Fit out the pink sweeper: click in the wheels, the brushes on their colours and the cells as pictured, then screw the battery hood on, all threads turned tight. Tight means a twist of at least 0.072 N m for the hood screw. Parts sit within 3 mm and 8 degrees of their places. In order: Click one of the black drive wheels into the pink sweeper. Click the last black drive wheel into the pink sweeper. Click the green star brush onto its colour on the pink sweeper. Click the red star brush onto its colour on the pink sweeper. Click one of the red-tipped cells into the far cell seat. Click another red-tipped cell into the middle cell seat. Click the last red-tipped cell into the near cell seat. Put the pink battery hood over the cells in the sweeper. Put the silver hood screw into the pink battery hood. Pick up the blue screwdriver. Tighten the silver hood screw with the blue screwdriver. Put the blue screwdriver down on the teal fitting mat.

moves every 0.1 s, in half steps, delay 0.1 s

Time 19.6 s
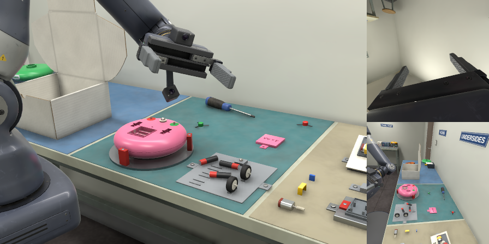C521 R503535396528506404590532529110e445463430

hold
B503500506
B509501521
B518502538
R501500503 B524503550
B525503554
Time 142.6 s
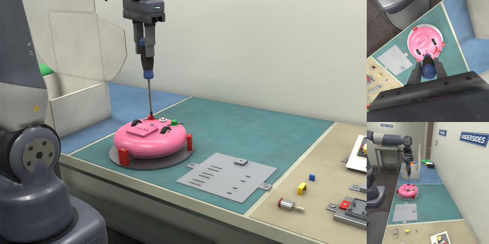C521 R475549498496600502437496577033e425484432

R501510498
R500510500
R500510500
R501510498
R501510498
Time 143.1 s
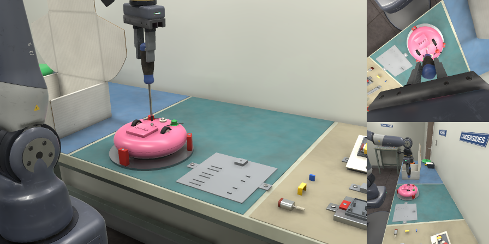C521 R475552498496600502437496577033e425484432

R500510500
R500510500
R499510497
R501498498
hold
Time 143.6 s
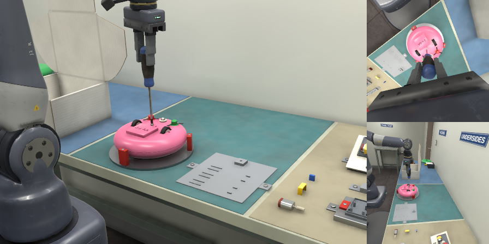C521 R475554498496600503437495577033e425484432

R500500500500500500500
hold
hold
hold
R501502498500502500500
R501506498500508500500
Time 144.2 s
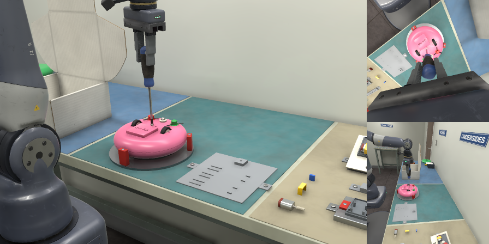C521 R475554498496600503437495577033e425484432

R501506498500520500500
R500506500500538500500
R499506502500568500500
R501506503499598502500
R501506503499610502500
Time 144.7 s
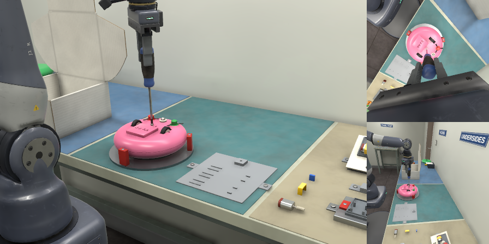C521 R475554499498600505482495598033e424484431

R501506503499612502500
R502506504499612502500
R502506504499612502500
R503506502499614502500
R503506502500612500500
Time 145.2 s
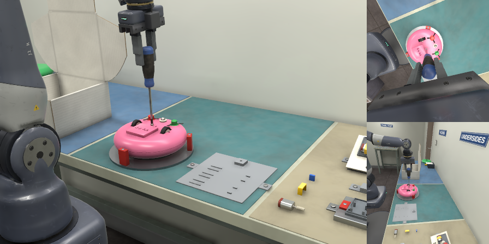C521 R475554500502600505569495572033e424484431

R504506500499612502500
R504506500499612502500
R503506499500612500500
R504506498500612500500
R504508498501614503500
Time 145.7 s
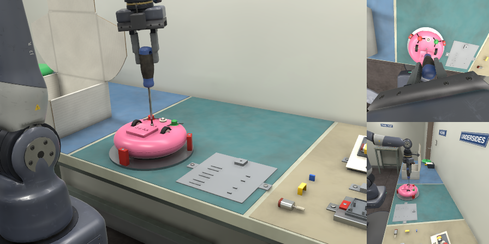C521 R476554500506600500594495467033e425484432

R505508496501612503500
R504508498500612500500
R502508497500614500500
R501506494499612502500
R501506494499612502500
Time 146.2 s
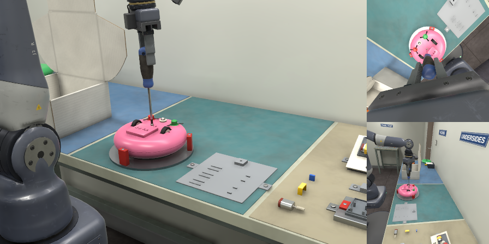C521 R477554499503600496528495404033e426485434

R500506496499612502500
R499506495500612500500
R499506495500614500500
R498506496499606502500
R499506497499566502500
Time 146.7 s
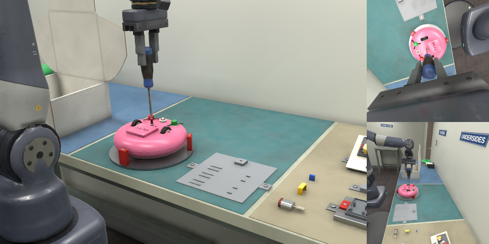C521 R476554498497600496425495434033e427485435

R498506499500524500500
hold
hold
R501498498500502500500
R501492498500496500500
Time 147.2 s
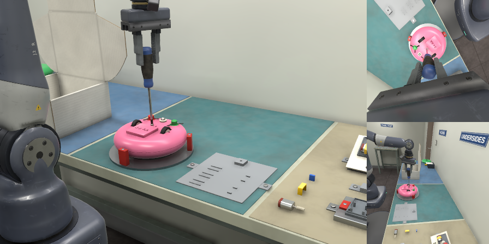C521 R476554498497600496418496443033e427485435

R502490501500454500500
R502494501500408500500
R503498502498386499500
R502498504501384498500
R502500504501384498500
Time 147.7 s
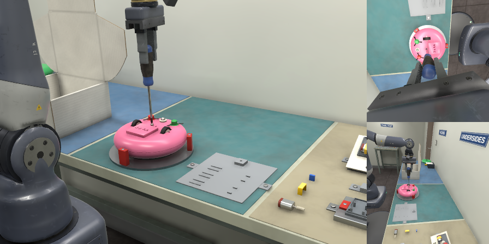C521 R477553498501600495482495402033e427485435

R501500503500386500500
R498498503500382500500
R498498503500384500500
R497500501500384500500
R497500501500382500500
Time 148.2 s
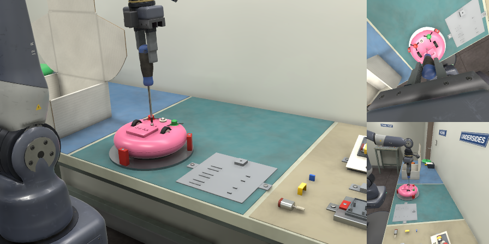C521 R476553499504600498578495438033e425484433

R497498501501382498500
R497498501501382498500
R496498500500384500500
R497500498500384500500
R497500498501382498500
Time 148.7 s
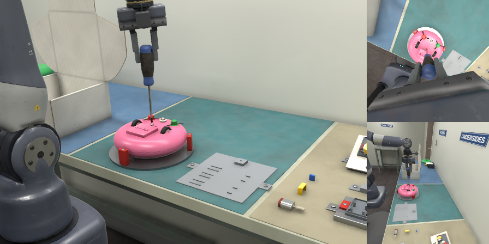C521 R475553500504600503595496530033e424484431

R497498498501384498500
R498498496501386498500
R499498495500384500500
R499500495500384500500
R500500496501384498500
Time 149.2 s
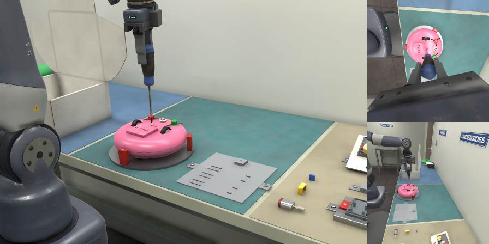C521 R475553499498600505506495600033e424484431

R501500494501382498500
R501500494501390498500
R502506497500436500500
R501512498500482500500
R500510500500516500500
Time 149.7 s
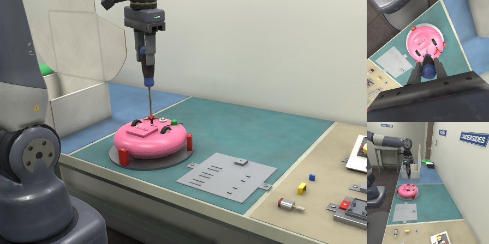C521 R475554498496600503438495579033e425484432

R499506502500538500500
R499506502500570500500
R499506502499598502500
R500506504499610502500
R500506504499612502500
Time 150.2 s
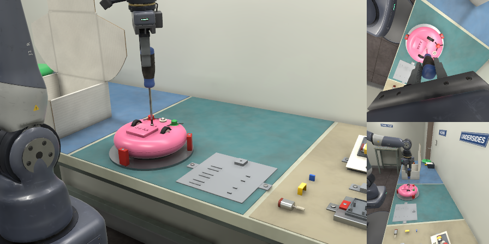C521 R475554499498600505492495600033e424484431

R501506503502614501500
R502506504502614501500
R503506502501612503500
R505506503501614503500
R503506502500614500500
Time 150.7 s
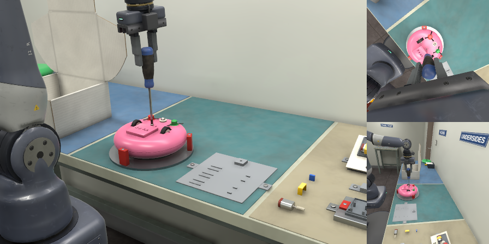C521 R475554499503600504588496548033e424484431

R503506502500614500500
R505506499500614500500
R505506499502614501500
R504506498500614500500
R504508498500614500500
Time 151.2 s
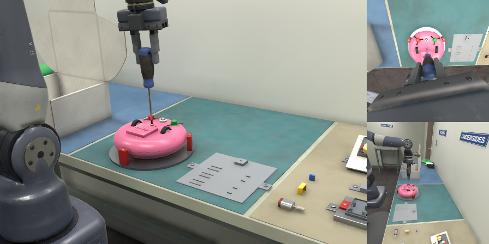C521 R476554500505600499585495447033e425484433

R505508496500612500500
R503508495500612500500
R503508495500614500500
R501508494500616500500
R500508496500614500500
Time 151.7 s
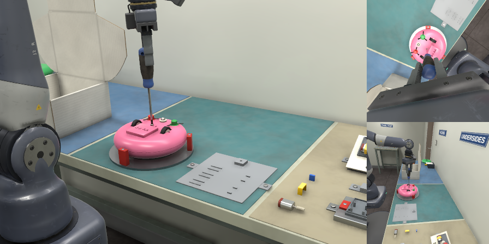C521 R477554498501600496498496400033e427485435

R499508495498614499500
R499508495497612501500
R499508495499608502500
R499508497500566500500
R499508497498526499500
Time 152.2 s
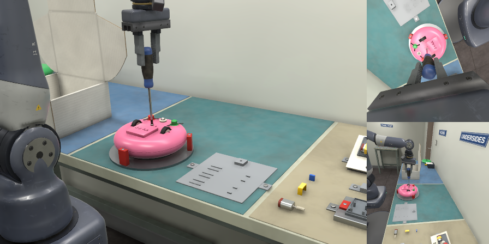C521 R476555498497600497420496440033e427485435

hold
hold
R501498498498504499500
R501492498498498499500
R500490500500456500500
